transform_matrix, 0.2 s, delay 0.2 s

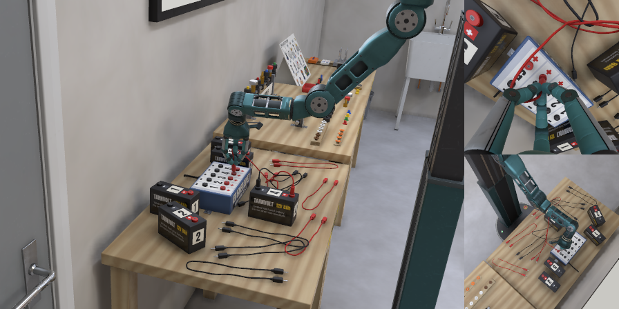R 562 -43 127, 1 0 -100, -26 97 0, 1, tips 0 -9 154, 7 4 155, -9 5 154. Base. Camera 99 1633 888, 25 -89 -39, -95 -30 6
matrix: -0.966 -0.258 0.007 0.562 -0.258 0.966 -0.001 -0.043 -0.007 -0.003 -1.000 0.127; gripper: 0.001; thumb: 0.000 -0.009 0.154; index: 0.007 0.004 0.155; middle: -0.009 0.005 0.154
base: 0.000 0.000 0.000

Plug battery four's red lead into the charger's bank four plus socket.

matrix: -0.966 -0.257 -0.004 0.560 -0.257 0.966 0.000 -0.043 0.003 0.001 -1.000 0.110; gripper: 0.000; thumb: 0.000 0.005 0.147; index: -0.009 -0.005 0.144; middle: 0.006 -0.004 0.145
